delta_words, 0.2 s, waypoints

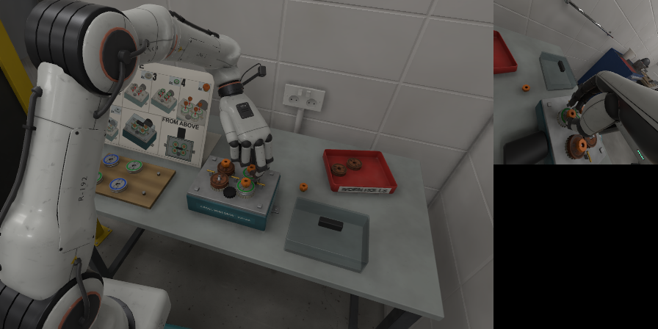R 39 566 604, 3 100 -6, 48 -6 -88, 29, tips 21 41 177, 34 91 178, 9 92 178, -14 58 89, -31 56 81. Base. Camera 699, 3 68 73, 100 -4 0

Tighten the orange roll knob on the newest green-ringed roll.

R up 1 ccw 26 open 1t500500500i500500500m500500500r500500503l501500502 B500500500
